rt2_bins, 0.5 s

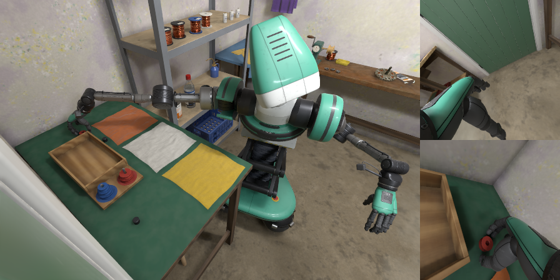R 434 -875 797, -1 0 -100, 42 -91 0, 49, tips 15 15 124, 24 78 125, 6 79 125, -10 41 66, -22 39 59. L 311 459 685, 0 0 -100, -100 0 0, 96, tips 15 12 123, 21 -106 124, 4 -106 125, -13 -107 122, -28 -104 102. Base. Camera 930 43 1488, -67 -29 -68, -39 92 -1

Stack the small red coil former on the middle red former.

0 128 128 125 128 128 128 125 128 128 128 128 128 128 128 128 128 128 128 128 128 128 128 128 128 128 128 128 128 0 128 128 128 128 128 128 128 128 128 128 128 128 128 128 128 128 128 128
